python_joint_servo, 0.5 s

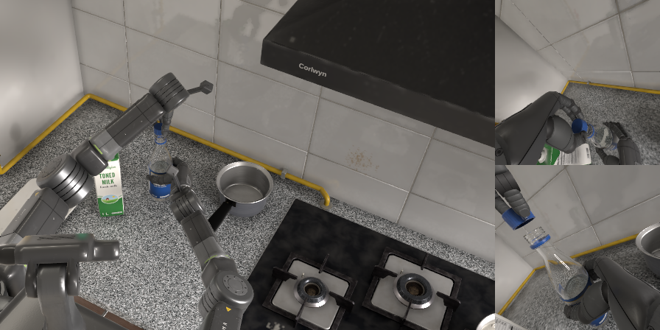R joints 70 -11 -77 39 -143 14 -78, 656 244 95, 13 90 -41, 99 -14 0, 54, tips 16 12 125, 21 79 125, 4 83 125, -13 84 122, -28 103 103. L joints 90 13 -50 52 22 -109 67, 660 234 262, 1 0 -100, -61 -79 0, 22, tips 15 -28 124, 24 -63 125, 6 -67 125, -10 -43 55, -22 -42 50. Torso joints 316. Camera -335 -406 1330, 66 26 -71, 44 -89 8
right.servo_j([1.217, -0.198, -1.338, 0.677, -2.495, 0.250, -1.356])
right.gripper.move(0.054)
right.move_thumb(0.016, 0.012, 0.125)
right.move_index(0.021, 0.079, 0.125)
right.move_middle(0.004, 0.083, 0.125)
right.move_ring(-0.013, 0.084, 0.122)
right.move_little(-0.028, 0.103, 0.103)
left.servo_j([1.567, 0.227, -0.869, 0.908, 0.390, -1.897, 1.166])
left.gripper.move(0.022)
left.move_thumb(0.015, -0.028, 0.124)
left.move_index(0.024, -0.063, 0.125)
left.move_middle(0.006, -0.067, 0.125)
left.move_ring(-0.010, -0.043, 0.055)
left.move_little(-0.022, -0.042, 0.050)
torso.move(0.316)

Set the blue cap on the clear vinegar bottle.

right.servo_j([1.217, -0.197, -1.339, 0.678, -2.493, 0.249, -1.356])
right.gripper.move(0.039)
right.move_thumb(0.017, 0.044, 0.117)
right.move_index(0.020, 0.060, 0.122)
right.move_middle(0.004, 0.073, 0.123)
right.move_ring(-0.012, 0.080, 0.122)
right.move_little(-0.028, 0.104, 0.103)
left.servo_j([1.537, 0.232, -0.874, 0.936, 0.383, -1.896, 1.173])
left.gripper.move(0.007)
left.move_thumb(0.016, -0.049, 0.117)
left.move_index(0.022, -0.053, 0.122)
left.move_middle(0.005, -0.055, 0.120)
left.move_ring(-0.010, -0.043, 0.056)
left.move_little(-0.021, -0.041, 0.051)
